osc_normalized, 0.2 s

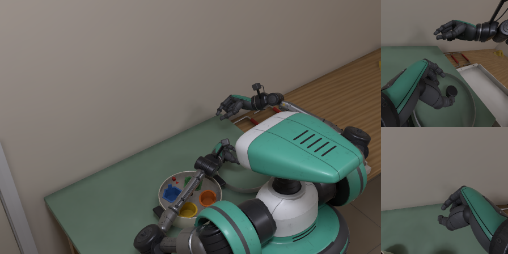R 622 -244 1000, 16 83 -53, 98 -19 1, 5, tips 15 32 124, 16 62 126, 6 43 74, -10 40 66, -21 39 60. L 450 -187 946, -21 -80 -57, -97 26 0, 35, tips 15 -12 124, 15 -82 125, 7 -43 74, -10 -40 66, -21 -39 60. Base. Camera -604 763 2286, 62 -44 -65, -59 -81 -2

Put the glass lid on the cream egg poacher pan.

[0.000, 0.000, 0.000, 0.000, 0.000, 0.000, 0.89, 0.000, 0.000, 0.000, 0.000, 0.000, 0.000, 0.000, 0.000, 0.000, 0.000, 0.000, 0.000, 0.000, 0.000, 0.000, -0.027, -0.053, -0.077, 0.004, -0.012, -0.001, 0.26, 0.000, 0.000, 0.000, 0.000, 0.000, 0.000, 0.000, 0.000, 0.000, 0.000, 0.000, 0.000, 0.000, 0.000, 0.000, 0.000, 0.000, 0.000]
